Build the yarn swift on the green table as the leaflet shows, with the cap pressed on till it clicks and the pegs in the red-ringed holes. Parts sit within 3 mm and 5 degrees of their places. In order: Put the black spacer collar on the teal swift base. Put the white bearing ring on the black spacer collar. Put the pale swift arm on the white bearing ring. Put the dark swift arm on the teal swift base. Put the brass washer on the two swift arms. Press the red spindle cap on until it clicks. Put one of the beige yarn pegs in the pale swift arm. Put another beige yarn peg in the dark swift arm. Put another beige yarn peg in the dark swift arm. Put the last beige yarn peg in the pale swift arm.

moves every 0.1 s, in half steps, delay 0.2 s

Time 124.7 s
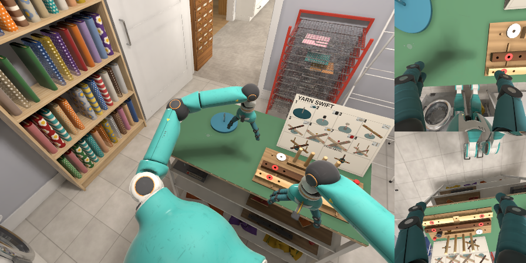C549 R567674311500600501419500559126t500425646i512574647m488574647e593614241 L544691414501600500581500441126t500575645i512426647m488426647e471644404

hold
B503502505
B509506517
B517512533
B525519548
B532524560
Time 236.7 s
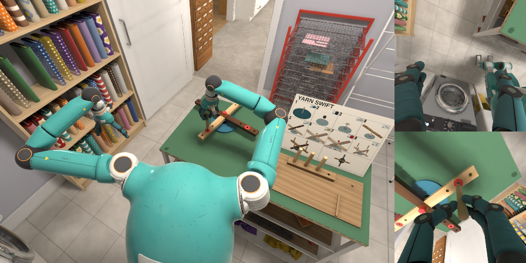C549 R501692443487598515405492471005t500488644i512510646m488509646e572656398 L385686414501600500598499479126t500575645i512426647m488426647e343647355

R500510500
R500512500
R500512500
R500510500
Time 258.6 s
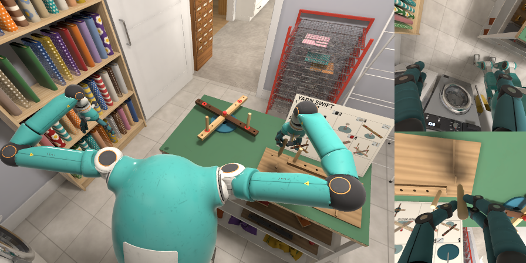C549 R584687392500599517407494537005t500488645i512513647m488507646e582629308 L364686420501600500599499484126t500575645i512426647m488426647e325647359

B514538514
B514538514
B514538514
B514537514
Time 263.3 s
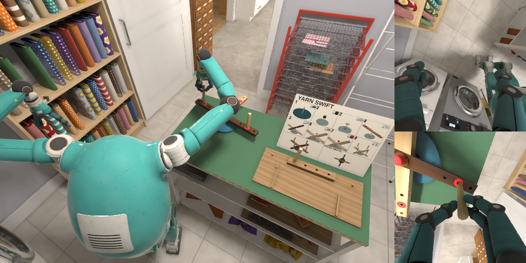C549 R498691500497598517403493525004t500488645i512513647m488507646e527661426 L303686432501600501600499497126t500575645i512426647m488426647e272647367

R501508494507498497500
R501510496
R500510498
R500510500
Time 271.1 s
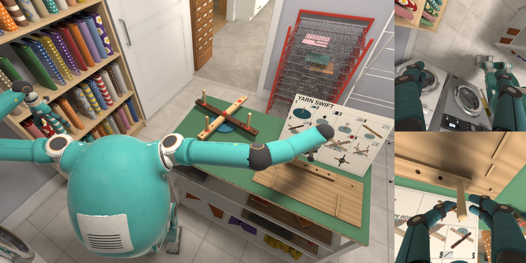C549 R611710396503595532401498515029t500477645i512523646m488523646e541648347 L303686432501600501600499497126t500575645i512426647m488426647e272647367

Rt500505500i500496500m500496500
Ri500496500
Rt500505500i500496500m500496500
Rt500504500i500496500m500496500
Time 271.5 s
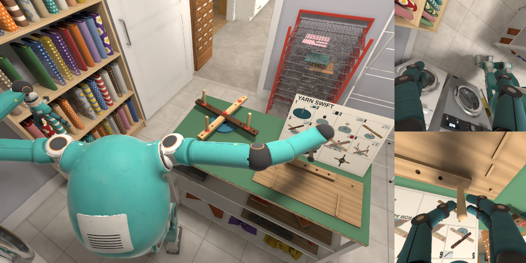C549 R611710396503595532401498515017t500484645i512518646m488518646e541648347 L303686432501600501600499497126t500575645i512426647m488426647e272647367

Rt500504500i500496500
Rt500503500i500496500m500496500
Rt500499500i500501500m500496500
Rt500499500i500501500m500496500
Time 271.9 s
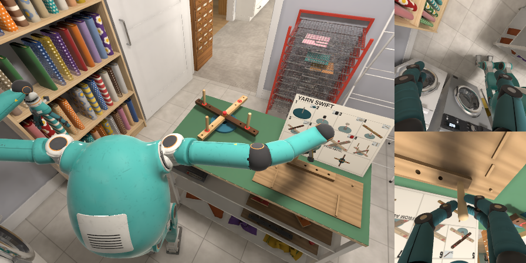C549 R611710396503595532401498515011t500487646i512515647m488515646e541648347 L303686432501600501600499497126t500575645i512426647m488426647e272647367

Rt500507497i500495498m500497499
Rt500519492i500487495m500490496
R500498500t500520491i500486495m500489495
R500480500i500485494m500488494
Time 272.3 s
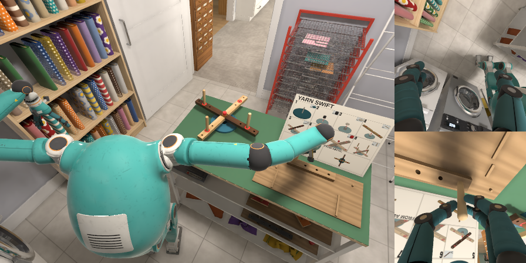C549 R611710395503595532401498515009t500488645i512514646m488513646e541648347 L303686432501600501600499497126t500575645i512426647m488426647e272647367

R500458502
R497438506i500484494e498488502
R494428513t500516492m500489495
R483430536
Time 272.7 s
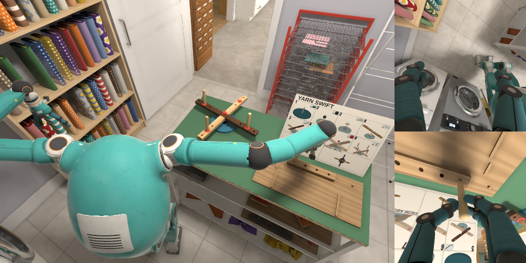C549 R611704396503595531401498515005t500490645i512514646m488511645e541647347 L303686432501600501600499497126t500575645i512426647m488426647e272647367

R470438564t500519490i500482492m500488495
R458452584t500520489i500481491m500486494
R455466591i500480491
R453476593e504496523
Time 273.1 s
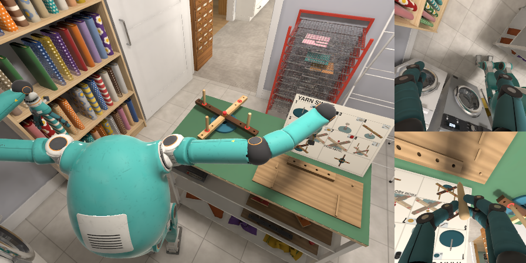C549 R606690405503595532401498515005t500490645i512514646m488511645e540642349 L303686432501600501600499497126t500575645i512426647m488426647e272647367

R455482593500502500500
R452486597500510502500
R452492597499520504500
R452496595499522506500
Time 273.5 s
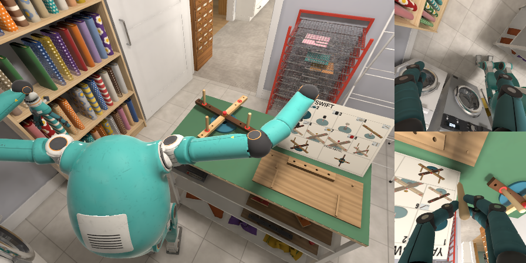C549 R596685425503595531401498516005t500491644i512514646m488511645e541640355 L303686432501600500600499497126t500575645i512426647m488426647e272647367

R450500595497522506500
R450504595497524504500
R450506597497524504500
R450506595497522504500
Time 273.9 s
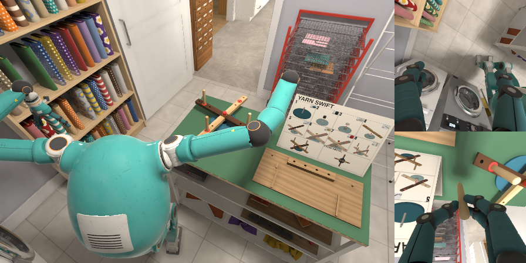C549 R586684446505596528405495532005t500491644i512514646m488511645e543640366 L303686432501600501600499497126t500575645i512426647m488426647e272647367

R452508595497522504500
R452508597495524503500
R450506597495522503500e488528599
R448506596497514504500
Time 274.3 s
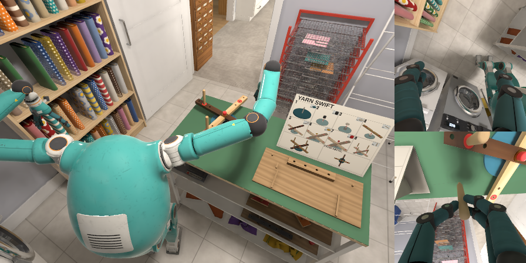C549 R574685468506597524414493550005t500491644i512514646m488511645e544647387 L303686432501600501600499497126t500575645i512426647m488426647e272647367

R448506596
R453510591500502500500
R456510586
R460510574
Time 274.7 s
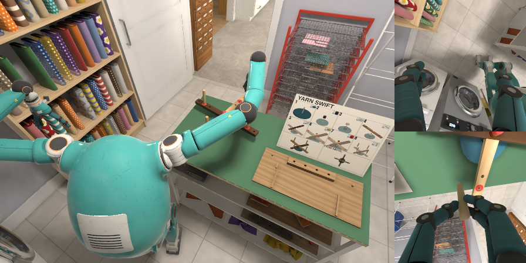C549 R565687486506597522417492555005t500491644i512514646m488511645e540651403 L303686432501600501600499497126t500575645i512426647m488426647e272647367

R469510561
R481514539
R488516522
R496512509500500498500
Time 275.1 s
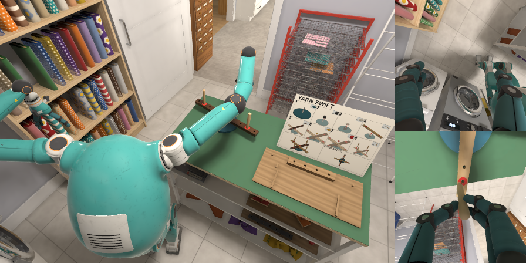C549 R557689501506597522417492556005t500491644i512514646m488511645e532653419 L303686432501600501600499497126t500575645i512426647m488426647e272647367

R499506504
hold
hold
hold
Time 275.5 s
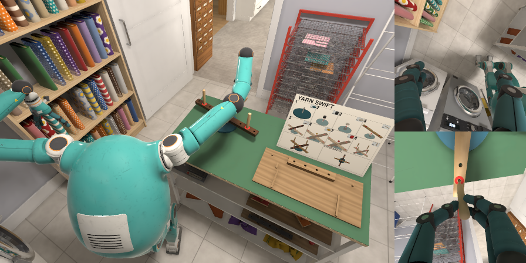C549 R556691503507597522417493556005t500491644i512514646m488511645e530654422 L303686432501600501600499497126t500575645i512426647m488426647e272647367

R500500500
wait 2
R498502500
R496504497502500500500t500519490i500479490m500488495
R497506495
R495506493502500498500
R497506493502500498500
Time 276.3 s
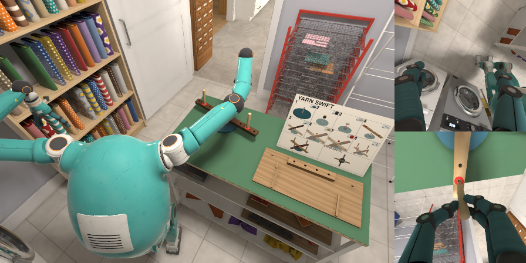C549 R555692503507597523417492556005t500491644i512514646m488511645e531654420 L303686432501600501600499497126t500575645i512426647m488426647e272647367

R498508498502500500500
R500510500
R500510500
R500510500
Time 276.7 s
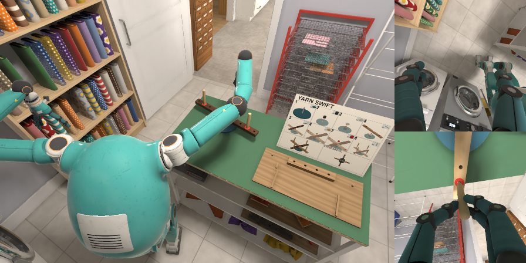C549 R555693502507597524417492556005t500491644i512514646m488511645e533655418 L303686432501600501600499497126t500575645i512426647m488426647e272647367

R500510500
R500510500
R500510500
R500510500
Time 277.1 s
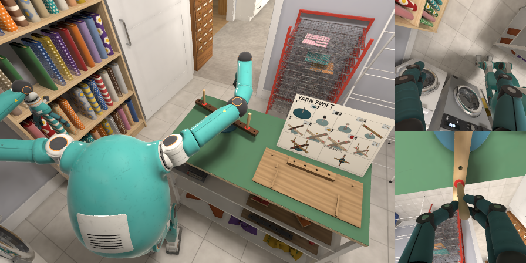C549 R555695502507597524417492556005t500491644i512514646m488511645e533656417 L303686432501600501600499497126t500575645i512426647m488426647e272647367

R500510500
R500508500
hold
hold
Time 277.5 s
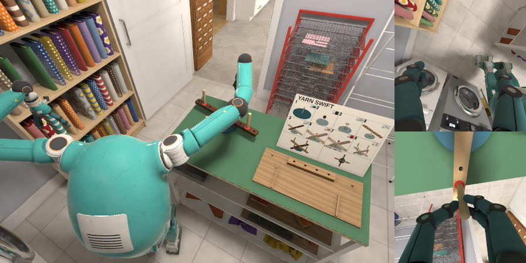C549 R555697502507597524417492556005t500491644i512514646m488511645e534657417 L303686432501600501600499497126t500575645i512426647m488426647e272647367

R500500500
hold
Rt500510496i500489496m500494498
Rt500501500i500499500m500499500
Rt500499500i500501500m500501500
Rt500498500i500503500m500503500
Rt500497499i500503499m500504499
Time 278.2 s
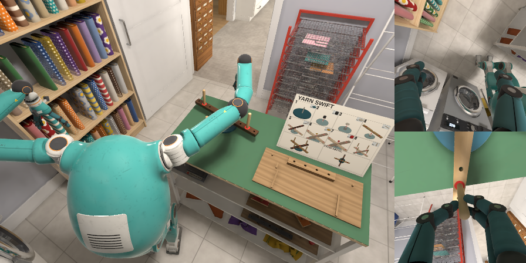C549 R555698502507597524417492556006t500490645i512514647m488511646e534657417 L303686432501600501600499497126t500575645i512426647m488426647e272647367

Rt500490500i500508500m500509500
Rt500480500i500517500m500520501
Rt500480500
Rt500487500i500510500m500512501
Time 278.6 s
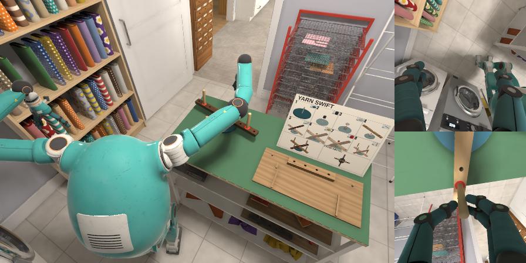C549 R555698502507597524417492556019t500483645i512520646m488518646e534657417 L303686432501600501600499497126t500575645i512426647m488426647e272647367

hold
hold
hold
R500490500
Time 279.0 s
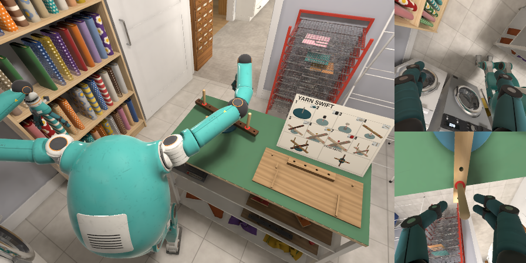C549 R555698502507597524417492556049t500467645i512533647m488532647e534657417 L303686432501600501600499497126t500575645i512426647m488426647e272647367

R500472500
R500452500
R498436498
R489430484
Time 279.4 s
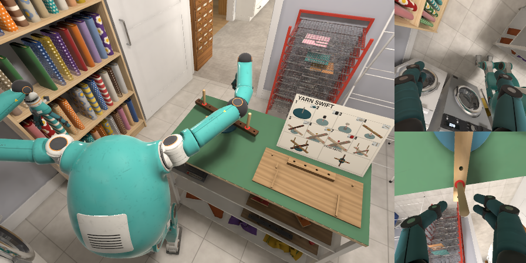C549 R555695502507597524417492556049t500467645i512533647m488532647e533656417 L303686432501600501600499497126t500575645i512426647m488426647e272647367

R475432461
R465440437
R457450425
R452462418
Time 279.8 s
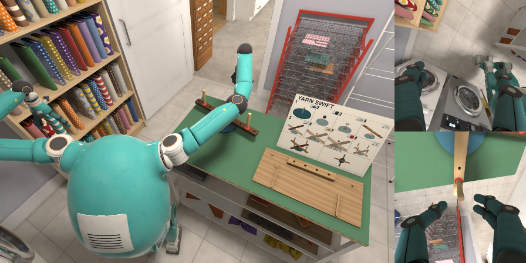C549 R552681498507597524417492556049t500467645i512533647m488532647e534651415 L303686432501600500600499497126t500575645i512426647m488426647e272647367

R450472416
R450480416
R450484418500500502500
R453488424
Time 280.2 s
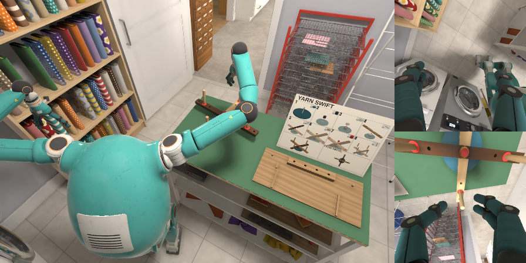C549 R542672481508597525417492556049t500467645i512533647m488532647e541647399 L303686432501600500600499497126t500575645i512426647m488426647e272647367

R459494434
R465498447
R473498461
R482498474
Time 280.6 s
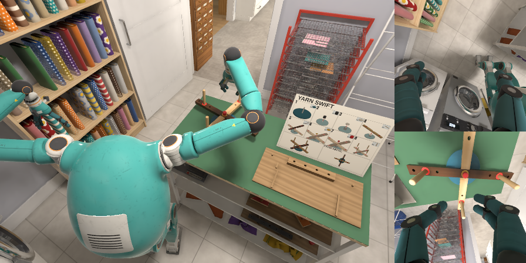C549 R532670463508596525417492556049t500467645i512533647m488532647e543643381 L303686432501600501600499497126t500575645i512426647m488426647e272647367

R492500488
hold
hold
hold
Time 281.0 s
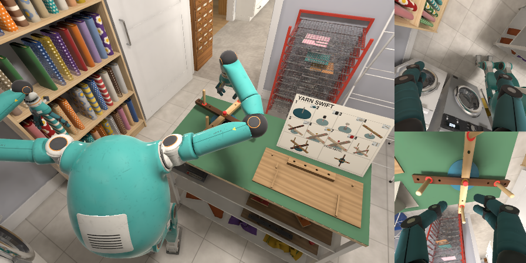C549 R528670459507597525417492556049t500467645i512533647m488532647e543643378 L303686432501600501600499497126t500575645i512426647m488426647e272647367

hold
hold
hold
hold
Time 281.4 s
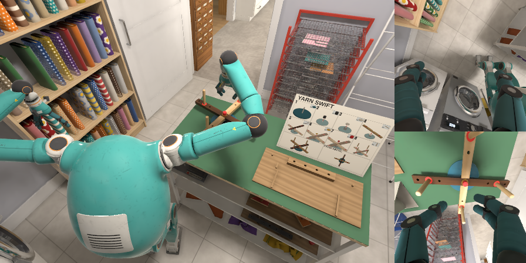C549 R528670459507597524417492556049t500467645i512533647m488532647e543643379 L303686432501600501600499497126t500575645i512426647m488426647e272647367

hold
hold
hold
hold
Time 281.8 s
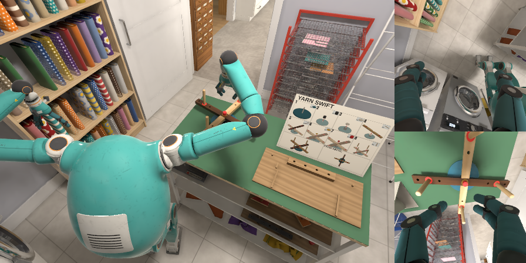C549 R528670459507597524417492556049t500467645i512533647m488532647e543643379 L303686432501600501600499497126t500575645i512426647m488426647e272647367

hold
hold
hold
hold
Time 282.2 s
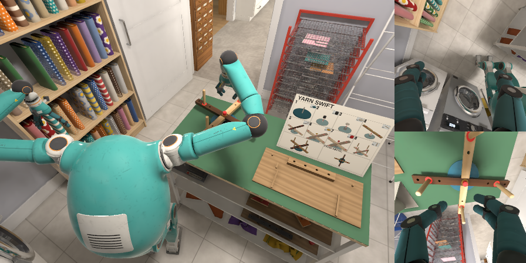C549 R528670459507597524417492556049t500467645i512533647m488532647e543643379 L303686432501600501600499497126t500575645i512426647m488426647e272647367

done
